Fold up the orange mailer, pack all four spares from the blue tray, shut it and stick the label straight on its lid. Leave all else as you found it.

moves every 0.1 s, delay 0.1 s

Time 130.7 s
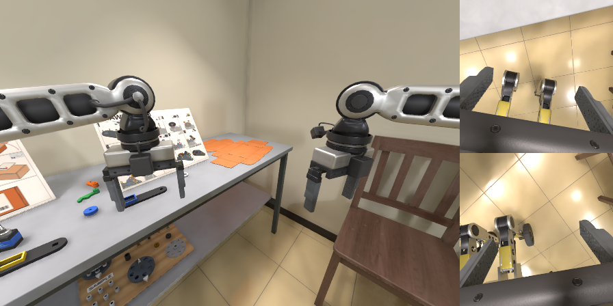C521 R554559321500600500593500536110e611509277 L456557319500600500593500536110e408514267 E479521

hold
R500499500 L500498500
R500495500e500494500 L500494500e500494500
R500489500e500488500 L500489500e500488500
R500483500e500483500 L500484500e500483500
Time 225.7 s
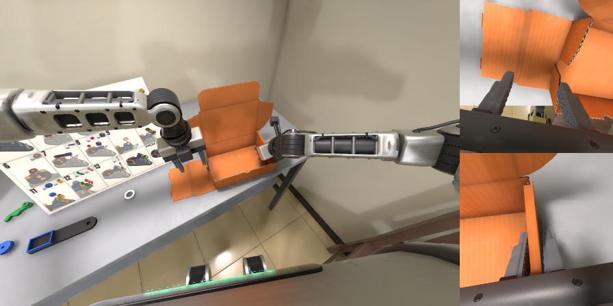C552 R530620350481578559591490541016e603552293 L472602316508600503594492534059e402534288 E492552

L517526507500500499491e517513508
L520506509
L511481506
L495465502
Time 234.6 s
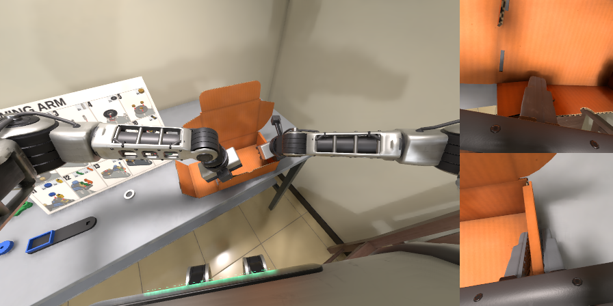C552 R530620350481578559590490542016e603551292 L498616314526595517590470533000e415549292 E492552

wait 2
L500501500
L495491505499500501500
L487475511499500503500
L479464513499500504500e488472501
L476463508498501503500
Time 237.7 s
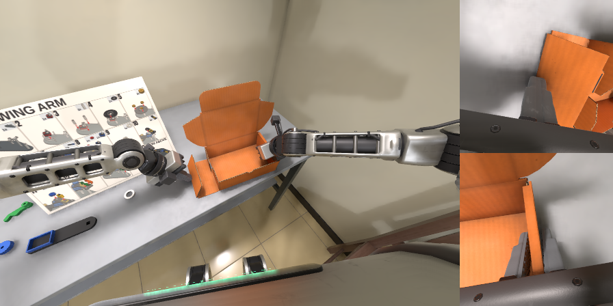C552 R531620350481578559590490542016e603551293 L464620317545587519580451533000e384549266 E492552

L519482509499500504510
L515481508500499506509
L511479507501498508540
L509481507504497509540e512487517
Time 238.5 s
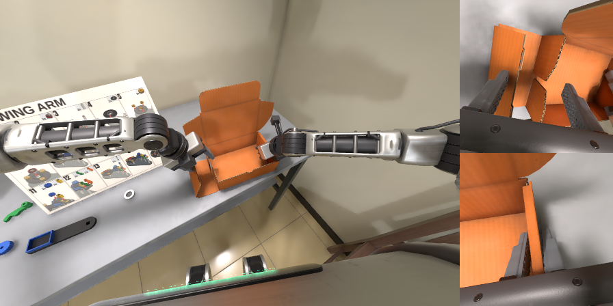C552 R530620350481578559590490542016e603551293 L476606323529591530585461535074e394544280 E492552

L512505510507497502500
L505504506505498502500
hold
hold
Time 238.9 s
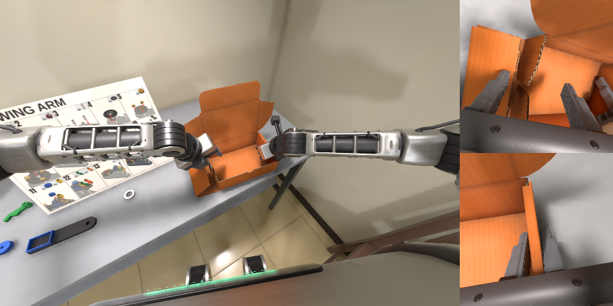C552 R530620350481578559590490542016e603551293 L481607326525588540585460535070e400547284 E492552

hold
hold
L500502502
hold
hold
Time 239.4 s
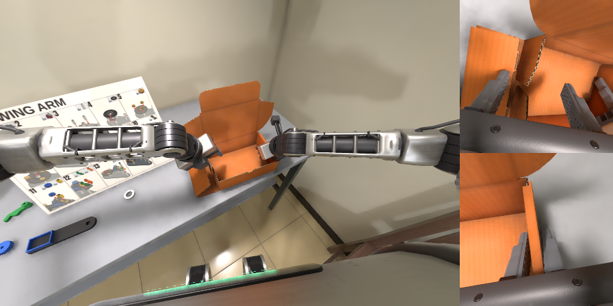C552 R530620350481578559590490542016e603551293 L481607326525588541584459535070e400547284 E492552

L500499502
L499483502
L496468500498500499497e491480499
L482475493494502499500e481479490
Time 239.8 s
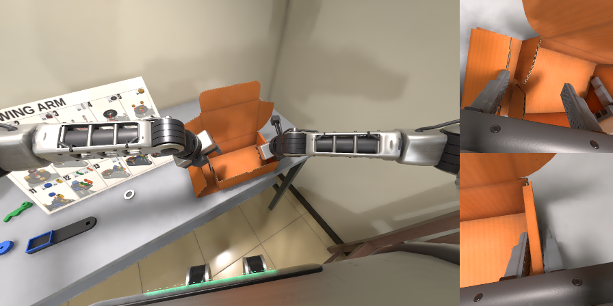C552 R530620350481578559590490542016e603551292 L481602326525588541584459535070e399545284 E492552

L467490486490504499496e471485478
L459499482488505499500e466489470
L458501481488505498497
L458503481488505498500
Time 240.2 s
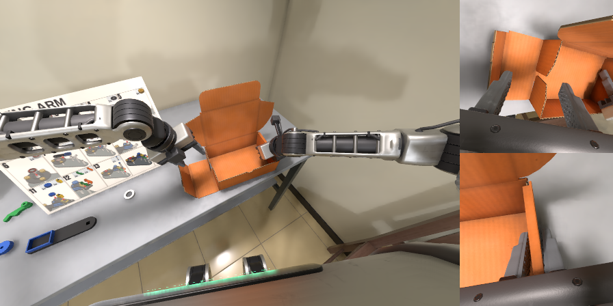C552 R530620350481578559590490542016e603551293 L467597320529592527586463536060e389538276 E492552

L461502483488505499500
L476501490492503499500
L492501498
L499502501
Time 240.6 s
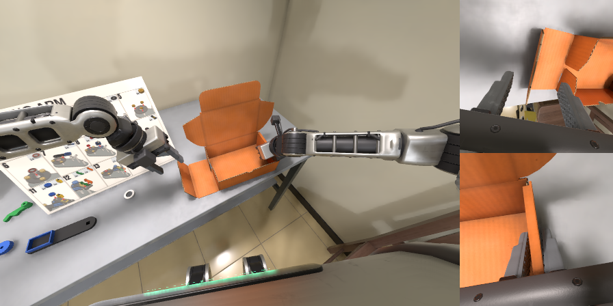C552 R530620350481578559590490542016e603551293 L454597313532594513587465536060e379536264 E492552

hold
L501504502500500501491
L506518504500500499500
L511533506500500498491
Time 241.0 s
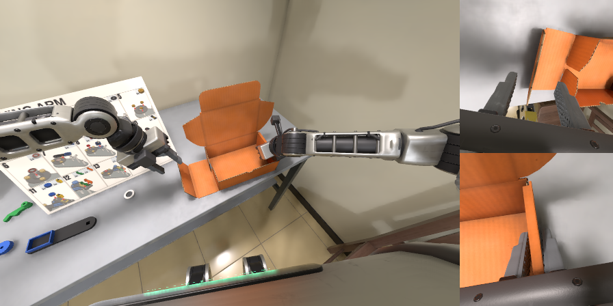C552 R530620350481578559590490542016e603551293 L455598313532594514587465535051e379536264 E492552

L511537506501500498500
L511532506501500499491e509514509
L509527505e509511509
L508522505500500499492e508508508
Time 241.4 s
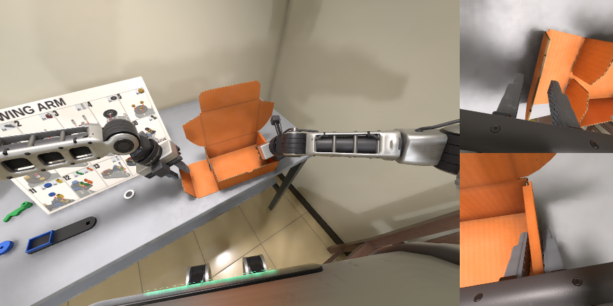C552 R530620350481578559590490542016e603551293 L459612315534593514586463535033e383543267 E492552

L504514503e505506504
hold
L500501502
L500501502500500500491
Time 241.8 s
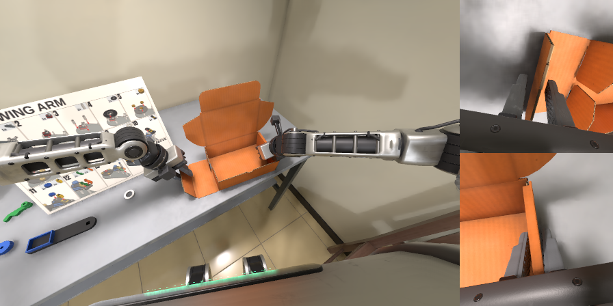C552 R530620350481578559590490542016e603551293 L461617316535593514586462535025e385546269 E492552

hold
L500501501500500500493
hold
L500501502499500500497
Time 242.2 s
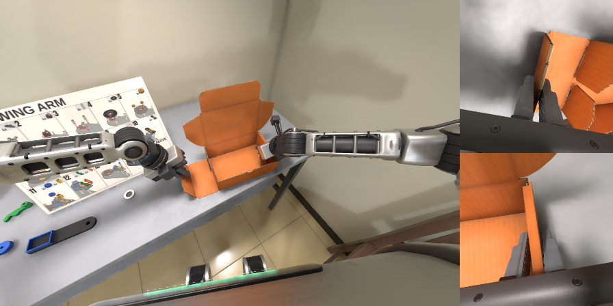C552 R530620350481578559590490542016e603551293 L461617316535592515586462535009e385546269 E492552

L500501502
L501500502500500501497
L502494503499500504500
L504488504498500506500
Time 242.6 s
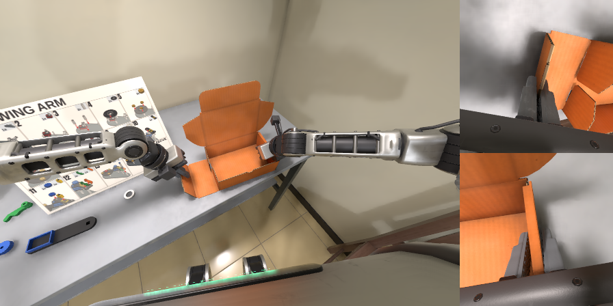C552 R530620350481578559590490542016e603551293 L461617316534593514586464535002e385546269 E492552

L506486505497500508500
L507486505497500508500
L508486505497500508500
L509487506497500508500
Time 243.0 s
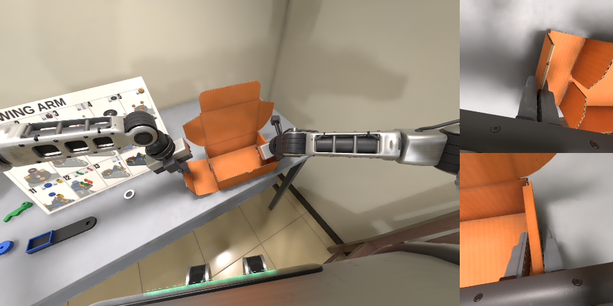C552 R530620350481578559590490542016e603551293 L463611317521597508590477537002e390542276 E492552

L511488506497500508500
L512489507497500509500
L513490507497500509500
L513491507497500508500
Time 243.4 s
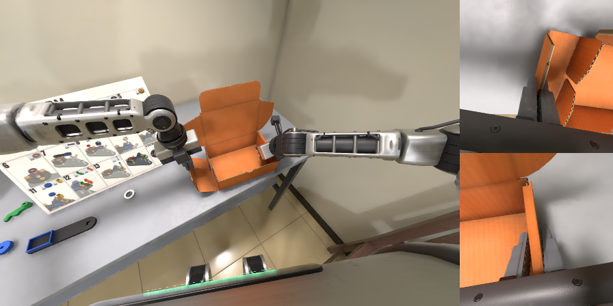C552 R530620350481578559590490542016e603551293 L466605318507600502592493538002e398538284 E492552

L513492507497500508500
L514493508497500508500
L515494508497500509500
L515496508497500509500
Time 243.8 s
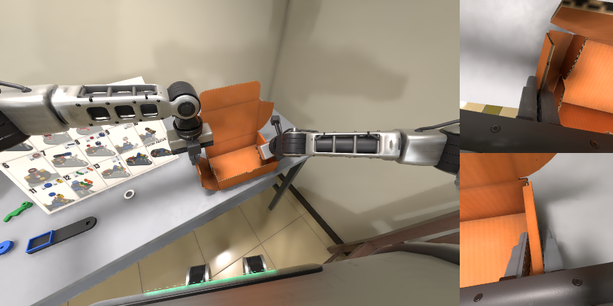C552 R530620350481578559590490542016e603551293 L471601320493600497592508538002e409535292 E492552

L515497508497500509500
L515498508497500508500e533495511
L515499508497500508500e532495509
L515500508497500508500
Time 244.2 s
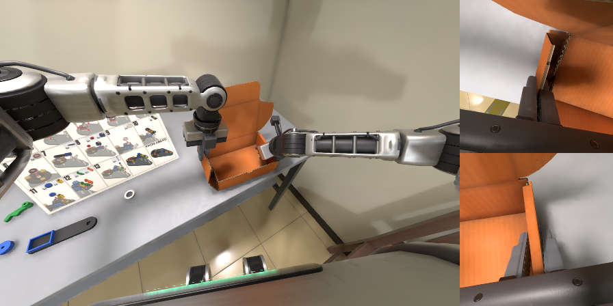C552 R530621350481578559590490542016e603552293 L477599322478597491590523537002e423533297 E492552

L516501508497500508500
L515502508498500507500
L509502505499500504500
hold
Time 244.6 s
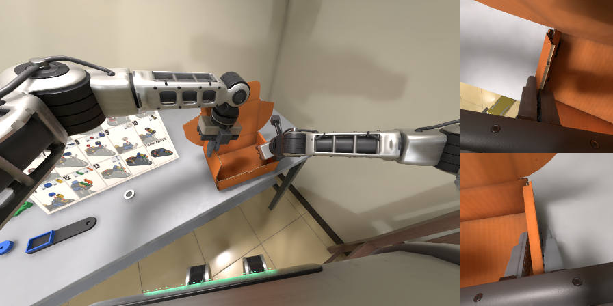C552 R530620350481578559590490542016e603551293 L483598325467593486586536536002e437532300 E492552

L501502502
hold
hold
hold
L496504500500500502500
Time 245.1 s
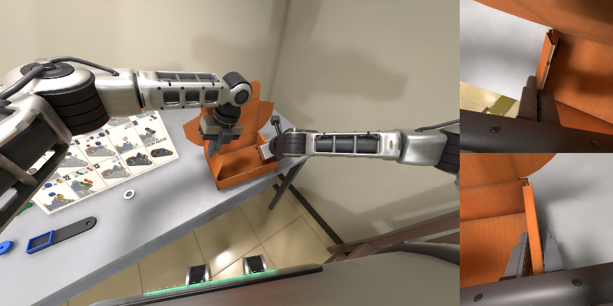C552 R530620350481578559590490542016e603551293 L483598325467593486586536536002e439533300 E492552

L491505499499500504500
L488506498498500505500
L488506498498500505540
L490504498499500503540
